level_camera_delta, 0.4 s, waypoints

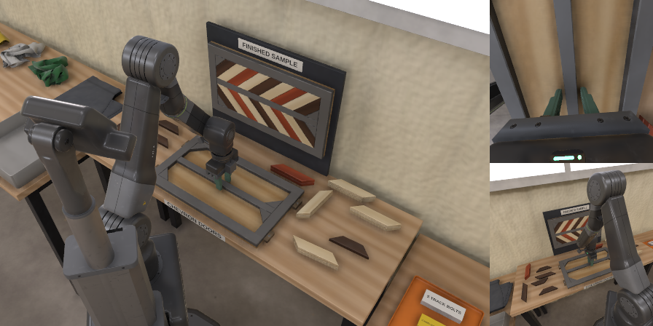R -80 1098 1018, 0 100 1, 60 0 80, 35. Base. Camera 1124, -1 70 71, 100 1 0

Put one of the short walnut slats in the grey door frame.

R478457516500500500504 B500500500
